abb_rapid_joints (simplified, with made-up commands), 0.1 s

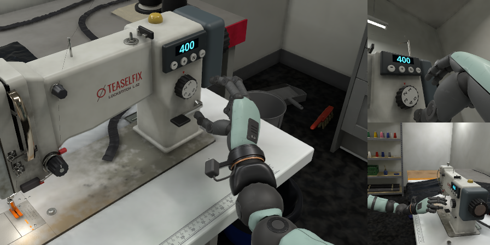R joints 6 8 76 27 26 45, 604 -164 912, 98 -13 -14, 2 -64 77, 57, tips 15 11 124, 24 83 125, 5 83 125, -11 40 66, -27 38 60. Torso joints 238. Base. Camera 137 343 1361, 58 -55 -59, -68 -73 1
MoveAbsJ [5.7,8.2,75.5,27.2,26.0,45.1], v10, fine, tool0;
g_MoveTo 56.9;
Set_thumb [15.2,11.0,124.5];
Set_index [23.8,83.0,125.2];
Set_middle [5.0,82.9,125.0];
Set_ring [-11.3,40.0,66.2];
Set_little [-27.1,37.7,59.6];
Set_torso [237.7];
Set_base [0.0,0.0,0.0];

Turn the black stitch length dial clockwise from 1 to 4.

MoveAbsJ [5.5,9.8,72.1,28.2,28.9,46.9], v150, fine, tool0;
g_MoveTo 57.4;
Set_thumb [15.3,10.7,124.5];
Set_index [23.6,83.2,125.2];
Set_middle [5.0,83.1,125.1];
Set_ring [-11.3,39.7,66.5];
Set_little [-26.9,37.7,58.9];
Set_base [-0.1,0.2,0.0];
